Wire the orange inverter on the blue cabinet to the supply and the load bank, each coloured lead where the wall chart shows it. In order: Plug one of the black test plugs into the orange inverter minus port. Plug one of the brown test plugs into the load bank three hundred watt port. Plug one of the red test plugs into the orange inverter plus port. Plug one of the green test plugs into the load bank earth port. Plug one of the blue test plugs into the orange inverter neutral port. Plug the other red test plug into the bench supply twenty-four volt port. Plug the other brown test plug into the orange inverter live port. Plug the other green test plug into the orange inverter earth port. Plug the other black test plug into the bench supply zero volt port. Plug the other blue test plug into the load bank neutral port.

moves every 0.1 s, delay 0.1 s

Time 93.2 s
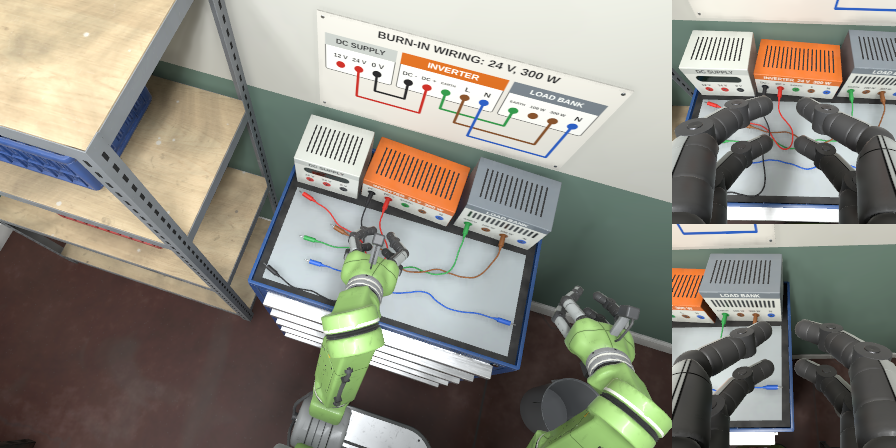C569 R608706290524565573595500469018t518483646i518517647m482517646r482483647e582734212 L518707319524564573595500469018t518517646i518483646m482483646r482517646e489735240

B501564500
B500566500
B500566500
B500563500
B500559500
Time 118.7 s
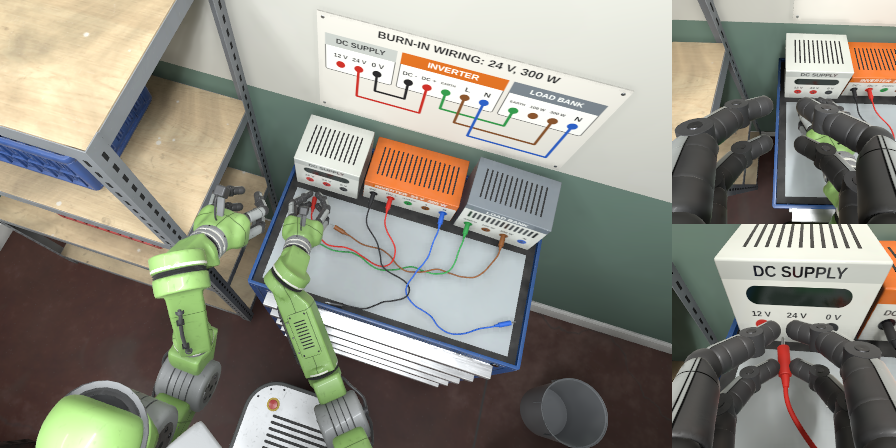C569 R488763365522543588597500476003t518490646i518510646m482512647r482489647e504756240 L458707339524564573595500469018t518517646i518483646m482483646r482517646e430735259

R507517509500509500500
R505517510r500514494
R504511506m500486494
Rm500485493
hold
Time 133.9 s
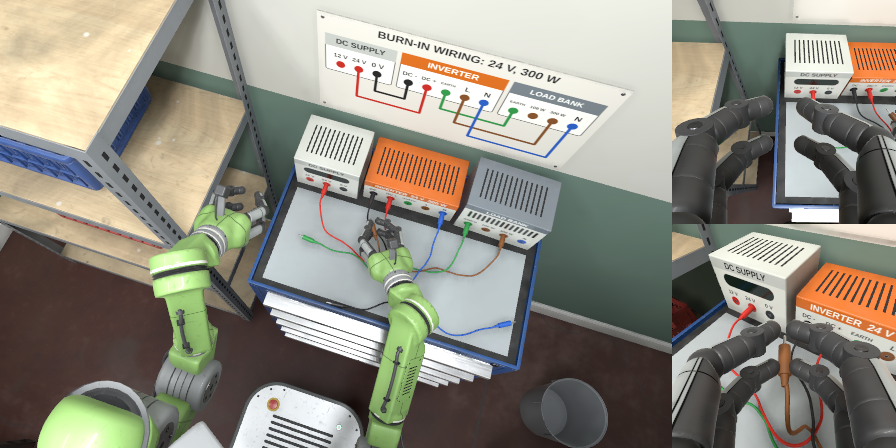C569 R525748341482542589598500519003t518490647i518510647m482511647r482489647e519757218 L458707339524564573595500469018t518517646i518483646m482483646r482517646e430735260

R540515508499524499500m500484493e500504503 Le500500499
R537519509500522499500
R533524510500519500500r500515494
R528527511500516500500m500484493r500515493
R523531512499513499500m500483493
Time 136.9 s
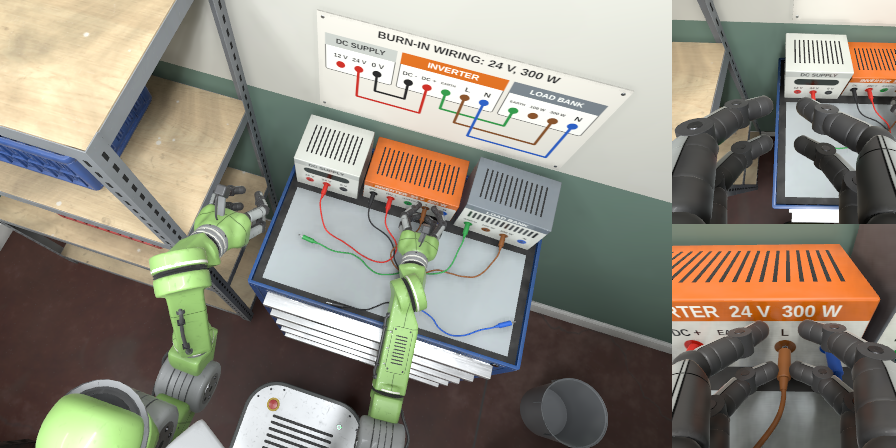C569 R557770359527534590596499471022t518481647i518519647m482512643r482487643e521759228 L458707339524564573595500469018t518517646i518483646m482483646r482517646e430734259

Rm500502501r500500501
Rm500503501r500499501
Rm500504502r500498502
Rm500505503r500497502
Rm500504502r500495502
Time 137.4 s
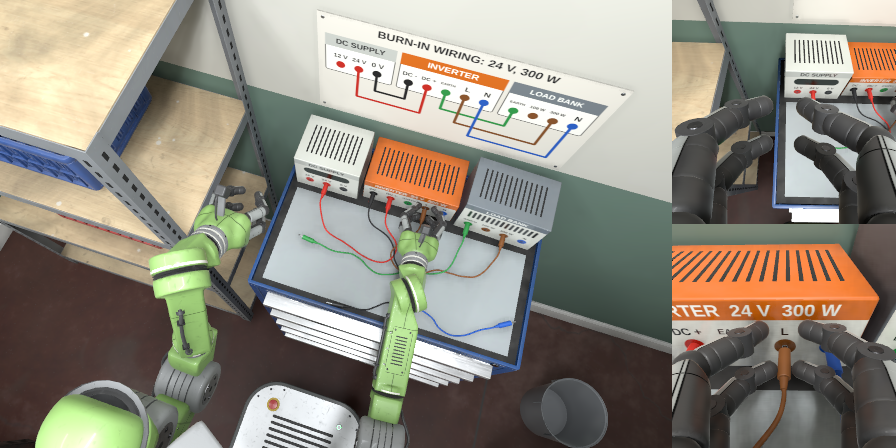C569 R557770359527534590596499471022t518481647i518519647m482515645r482486645e521759228 L458707339524564573595500469018t518517646i518483646m482483646r482517646e430734259

Rm500503501
hold
hold
R497500493496501502500r500499500
R495501487492502503500t500503500i500497500m500497500r500502500
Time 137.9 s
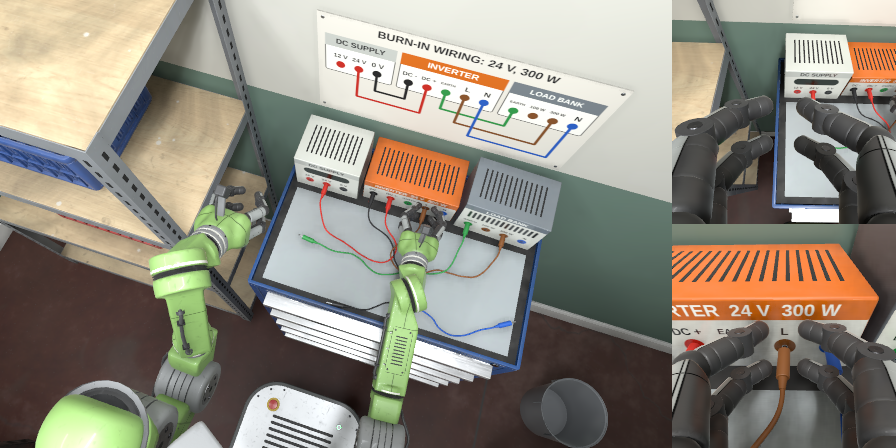C569 R557770359527534590596499471022t518481647i518519647m482519647r482481646e521759228 L458707339524564573595500469018t518517646i518483646m482483646r482517646e430734259

R495501489494502503500t500504499i500495499m500495499r500504499
Rt500509497i500487496m500487496r500513496
Rt500502499i500498499m500498499r500502499
Rt500498501i500502501m500502501r500498501
Rt500499501i500502502m500502502r500498502
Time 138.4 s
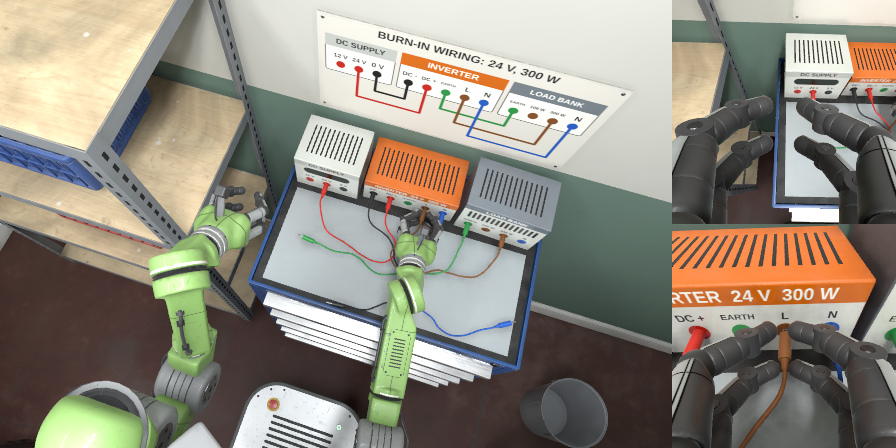C569 R555771355528542586595500469007t518488645i518511644m482511644r482489644e521759227 L458707339524564573595500469018t518517646i518483646m482483646r482517646e430734259

Rt500503501i500498502m500498502r500501502
Ri500496501r500503501
Rt500504500i500495500m500495500r500505500
Rt500505500i500494500m500494500r500506500
Rt500505500i500494500m500494500r500505500
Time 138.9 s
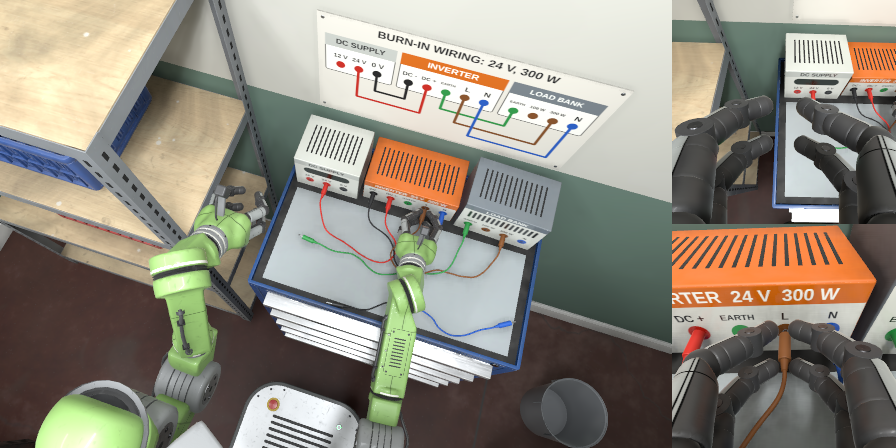C569 R555771356528542586595500469006t518489647i518511647m482511647r482488647e521759227 L458707339524564573595500469018t518517646i518483646m482483646r482517646e430734259

Rt500505500i500495499m500499499r500500499
Rt500504499i500493497m500491497r500508497
R501499500499500499500t500513493i500480489m500477488r500523489
R501499502498500493500t500523486i500467478m500464478r500536479
R499499505496500487500t500528480i500459468m500457467r500543468
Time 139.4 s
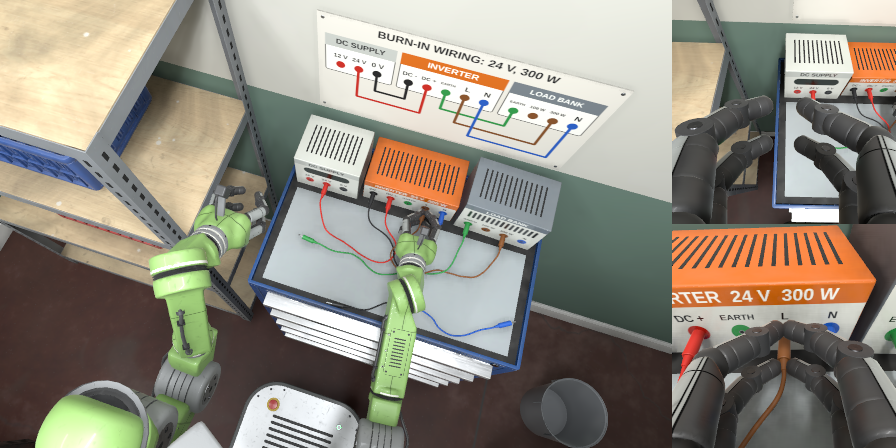C569 R556771356528542586595500469000t518494646i518506647m482508647r482491647e521759227 L458707339524564573595500469018t518517646i518483646m482483646r482517646e430734259

R498499506495500484500i500460469m500457468
R499499507496500485500t500527482
R501500507500500497500r500542469
R504500506504500510500
R506498506506500517500
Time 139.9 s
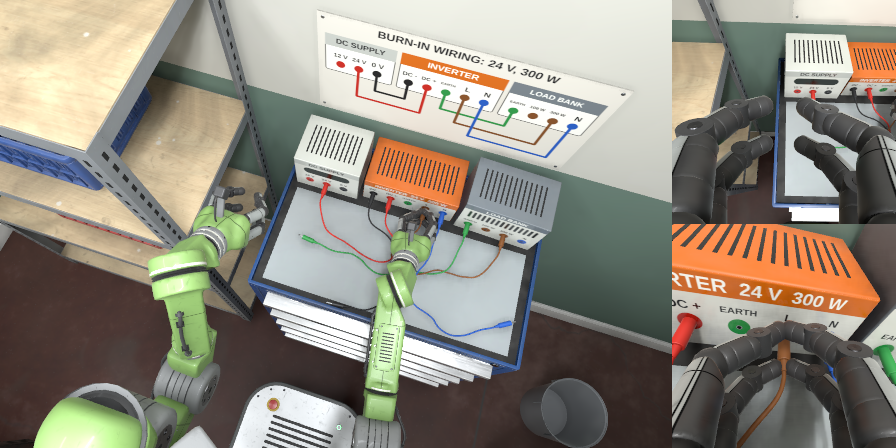C569 R555772357536542583593480470000t518496645i518505646m482508646r482491646e520758230 L458706339524564573595500469018t518517646i518483646m482483646r482517646e430734259

R507499507507499518500
R507499507507499519500
R506499506506500517500
R503499507503500504500
R500498507499500491500m500458469r500542470
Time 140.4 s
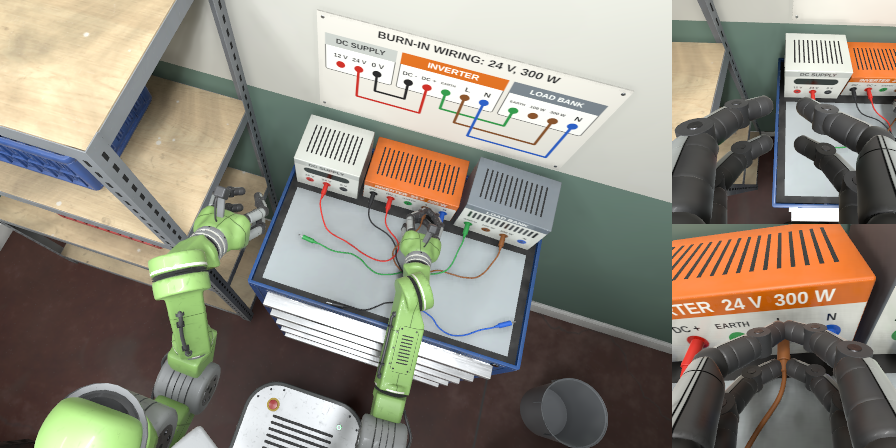C569 R557772357523543587595512470000t518496645i518505646m482507646r482492646e523758230 L458706339524564573595500469018t518517646i518483646m482483646r482517646e430734259

R498498504498500489500
R498497501499500493500
R499498500
R499498500501500498500
hold
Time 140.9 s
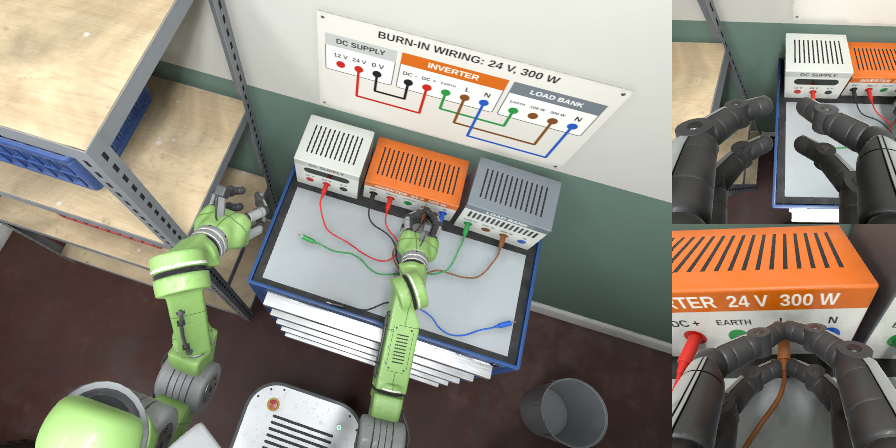C569 R556771357527543586595501470000t518496645i518505646m482507646r482492646e522758229 L458707339524564573595500469018t518517646i518483646m482483646r482517646e430734259

hold
R499498502499500494500
R498499504497500487500
R497499505495500483500
R497499505496500485500
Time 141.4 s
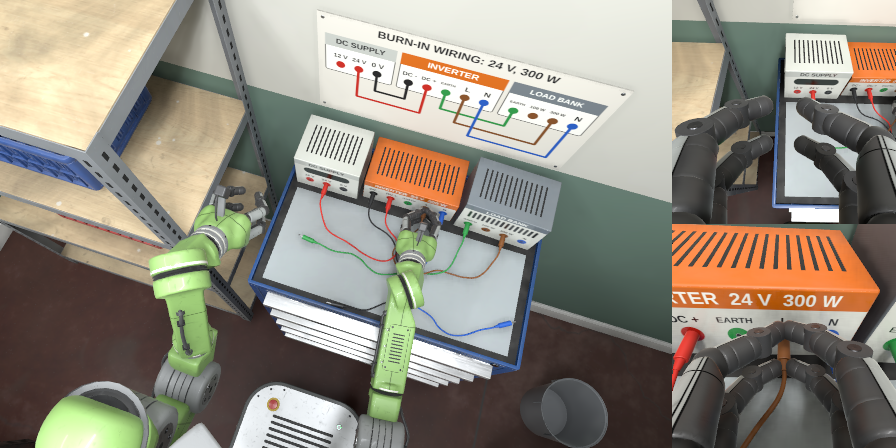C569 R556771357531542585595491470000t518496645i518505646m482507646r482492646e521758230 L458707339524564573595500469018t518517646i518483646m482483646r482517646e430734259

R500499505500500497500
R503499504504500510500
R505498504506500517500
R505499504507500519500
R505499505507500519500
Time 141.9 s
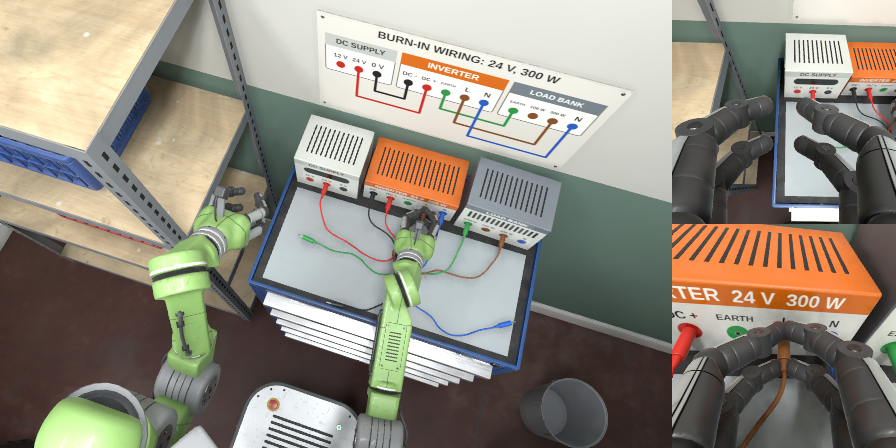C569 R556772357531543585595492469000t518496645i518505646m482507646r482492646e521758230 L458706339524564573595500469018t518517646i518483646m482483646r482517646e430734259

R505499506507500517500
R503498506503500504500
R500498506499500491500
R498497504498500488500
R498497501499500493500
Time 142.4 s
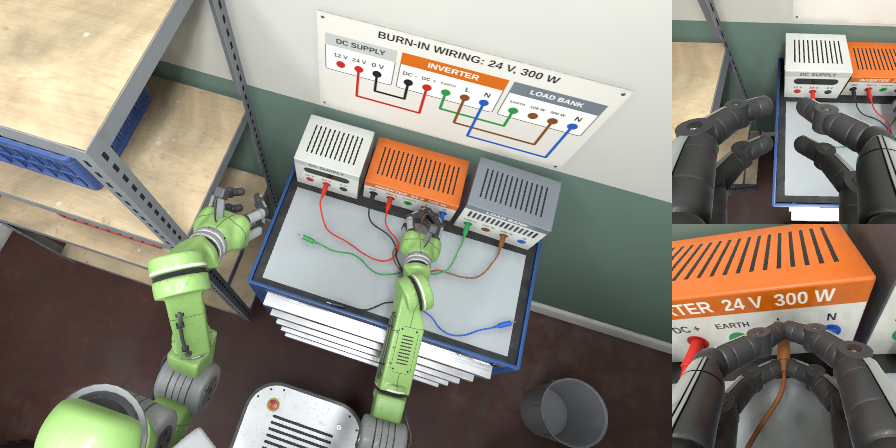C569 R557772357525543587595507470000t518496645i518505646m482507646r482492646e522758230 L458706338524564573595500469018t518517646i518483646m482483646r482517646e430734259

R499497501500500497500
hold
hold
hold
R499499500t500523485i500464473m500462473r500538474
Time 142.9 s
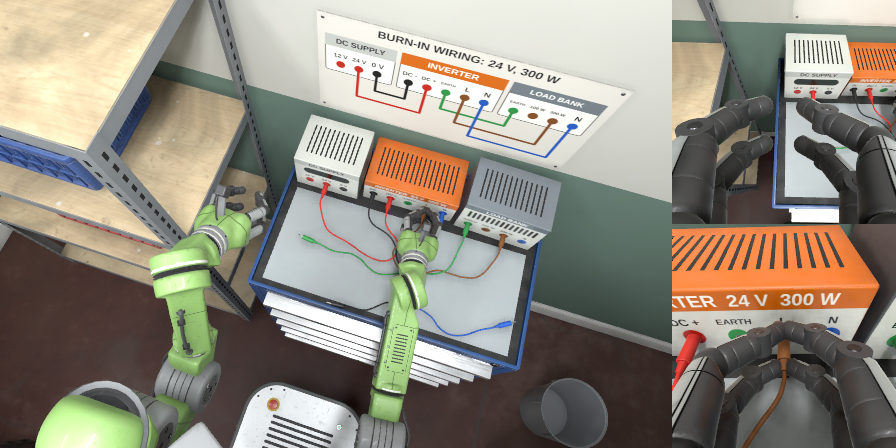C569 R556771357528543586595500470000t518496645i518505646m482507646r482492646e522758229 L458707339524564573595500469018t518517646i518483646m482483646r482517646e430734259

R499500499t500509494i500482488m500479488r500521488
R499500499500500500500t500491500i500505498m500503498r500498498
Rt500486501i500515501m500512500r500489500
R500499498m500513500r500488501
R499497497t500496501i500507502m500507501r500493501
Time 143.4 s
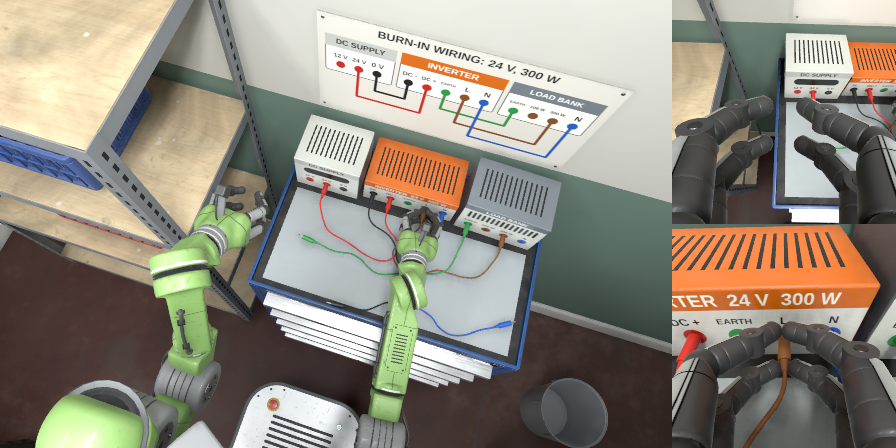C569 R556772357528543586595500470005t518488645i518509645m482511645r482489645e521758229 L458707339524564573595500469018t518517646i518483646m482483646r482517646e430734259

R499490495t500500501i500502501m500501501r500499501
R498482492
R503478487m500498500
R508479483t500499500i500501500m500500499
R512483484501500500500
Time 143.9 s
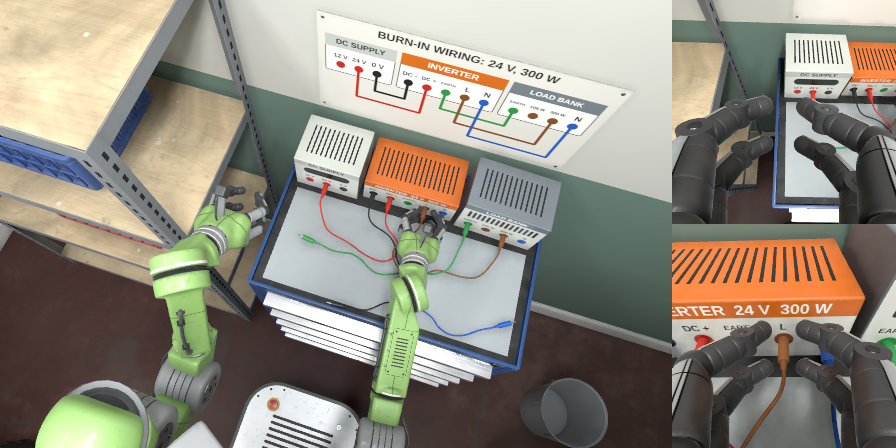C569 R556766354528543586595500470018t518483647i518517647m482518647r482482647e521757227 L458707339524564573595500469018t518517646i518483646m482483646r482517646e430734259

R514489487m500501500
R515497490r500499500
R515504494
R513511499
R509515503
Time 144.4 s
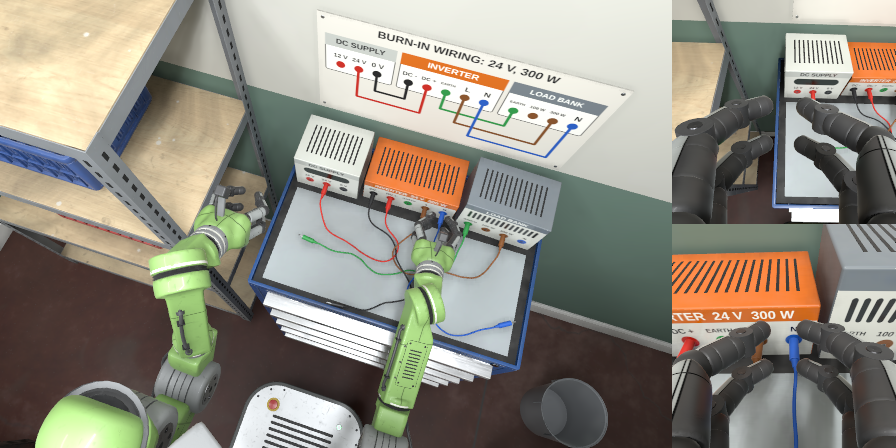C569 R563762348527542586595500470020t518482647i518518647m482518646r482482647e522757224 L458707339524564573595500469018t518517646i518483646m482483646r482517646e430734259

R506518505
R503517505
R501511503
R499503501
R499500499
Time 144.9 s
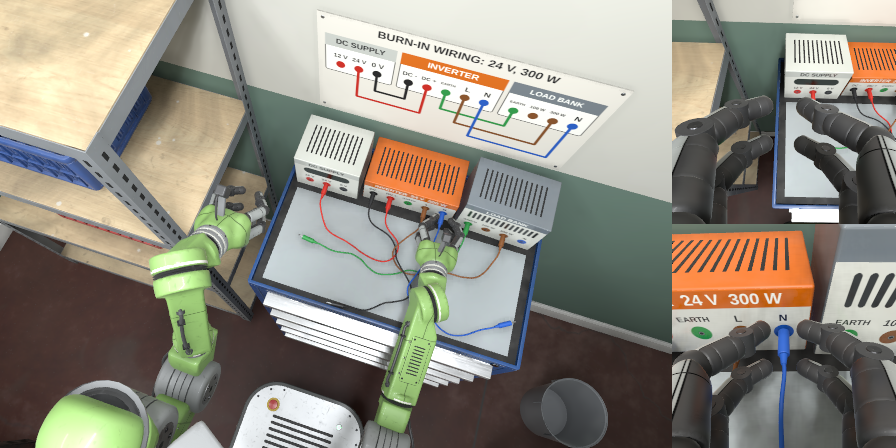C569 R566770351528542586595500470020t518482647i518518647m482518646r482482647e523758225 L458707339524564573595500469018t518517646i518483646m482483646r482517646e430734259

hold
hold
hold
R501501504t500502499i500497499m500498499r500503499
R502501508500501500500t500507498i500490497m500491498r500510497
R502501506t500505500i500495500m500496500r500505500
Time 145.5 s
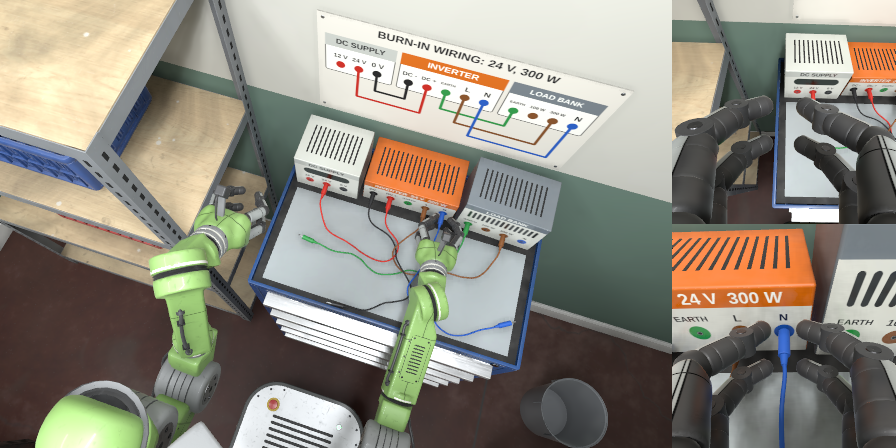C569 R567771352528542586595500469017t518483646i518517646m482517646r482483646e523758226 L458707339524564573595500469018t518517646i518483646m482483646r482517646e430734259

Rt500503501i500497501m500497501r500503501
R500499499t500503501i500498501m500498501r500502501
Rt500505500i500496500m500496500r500504500
Rt500505500i500495500m500495500r500505500
Rt500505500i500495500m500496500r500505500
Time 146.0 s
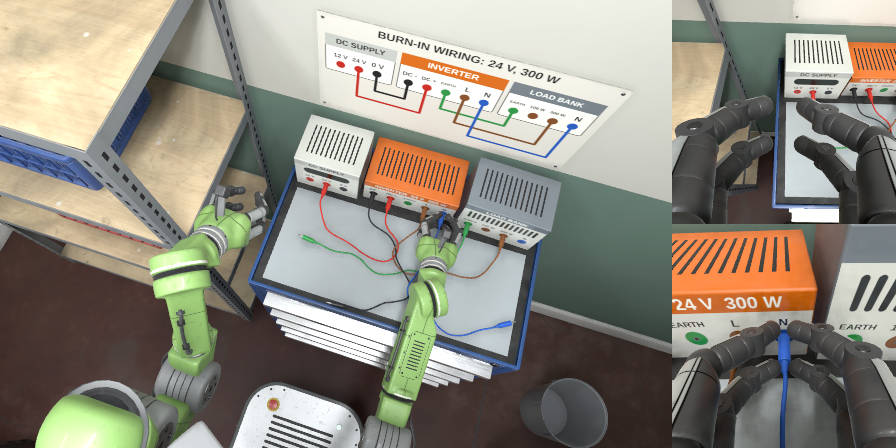C569 R567771353528542586595500469003t518491647i518510646m482511646r482490647e524758228 L458707339524564573595500469018t518517646i518483646m482483646r482517646e430734259

Rt500504500i500495500m500501500r500500499
Rt500507496i500489495m500488495r500512494
R500500500t500517489i500475484m500473485r500527484
R500500501500500499500t500513493i500481489m500479490r500521490
R499500503498500493500t500521488i500470481m500469481r500532481
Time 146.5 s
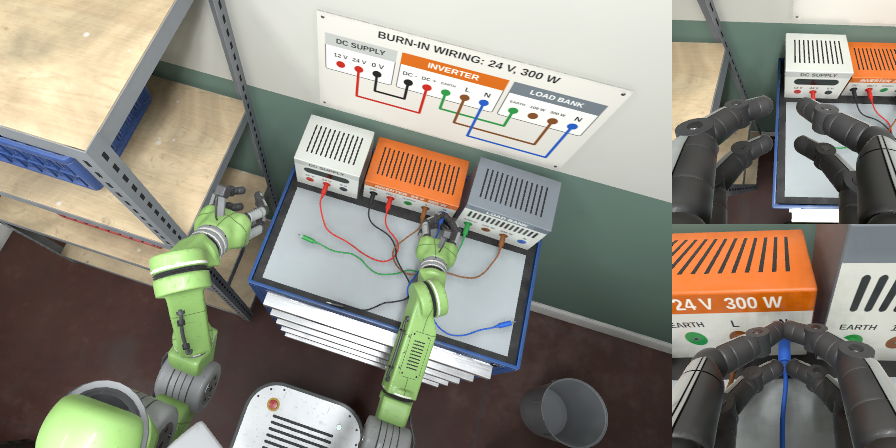C569 R567771353528542586595500469000t518495645i518505646m482508646r482492646e524758228 L458707339524564573595500469018t518517646i518483646m482483646r482517646e430734259

R499500505496500487500t500528482i500462471m500460471r500541471
R498500506495499484500
R499500506495499485500
R502501506499500496500t500527482
R505501505504500509500
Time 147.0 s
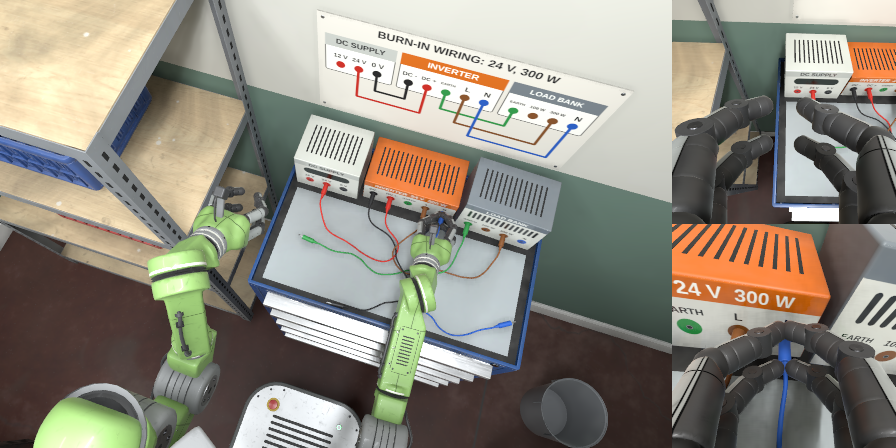C569 R566771354536542583593478470000t518496645i518505645m482508646r482492646e523758229 L458706339524564573595500469018t518517646i518483646m482483646r482517646e430734259

R507500505507500517500
R507501506507499519500
R507501506507500519500
R507501507506500517500
R504502508502500505500
